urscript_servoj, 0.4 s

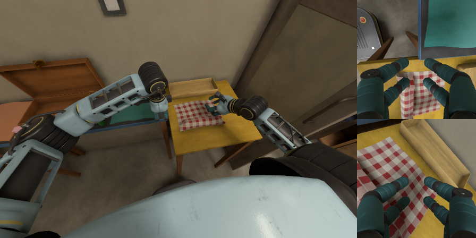R joints -29 48 15 135 42 -53 68, 454 -295 98, 73 21 -65, 57 -71 41, 22, tips 19 -19 131, 19 19 131, -19 20 131, -19 -19 131. L joints 71 11 -74 97 -118 100 72, 446 -37 134, 19 -2 -98, 97 -12 19, 23, tips 18 19 131, 19 -19 131, -19 -19 131, -19 19 131. Torso joints 682. Base. Camera 120 -22 569, 52 -15 -84, -28 -96 0
servoj([-0.5040, 0.8361, 0.2569, 2.3548, 0.7368, -0.9217, 1.1801]) # right
rq_move(204) # right
set_thumb([0.019, -0.019, 0.131]) # right
set_index([0.019, 0.019, 0.131]) # right
set_middle([-0.019, 0.020, 0.131]) # right
set_ring([-0.019, -0.019, 0.131]) # right
servoj([1.2416, 0.1880, -1.2989, 1.6915, -2.0625, 1.7479, 1.2630]) # left
rq_move(203) # left
set_thumb([0.018, 0.019, 0.131]) # left
set_index([0.019, -0.019, 0.131]) # left
set_middle([-0.019, -0.019, 0.131]) # left
set_ring([-0.019, 0.019, 0.131]) # left
set_torso([0.682])
set_base([0.000, 0.000, 0.0000])

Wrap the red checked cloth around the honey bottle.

servoj([-0.7061, 0.2910, 0.1734, 2.3808, 0.3635, -0.4175, 1.2552]) # right
servoj([1.2379, 0.3019, -1.2700, 1.7920, -2.0246, 1.7745, 1.2440]) # left
rq_move(204) # left
set_thumb([0.018, 0.020, 0.132]) # left
set_index([0.019, -0.020, 0.131]) # left
set_base([0.000, 0.000, -0.0002])
